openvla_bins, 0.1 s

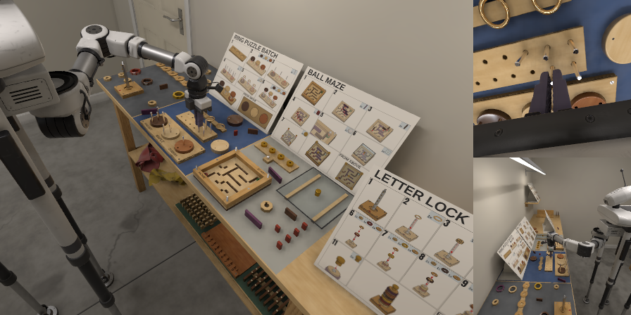R -146 -136 1112, -5 75 66, 63 54 -56, 5. Base. Camera 696, 4 -75 -66

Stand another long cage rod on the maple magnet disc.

128 124 124 128 128 128 0 128 128 128
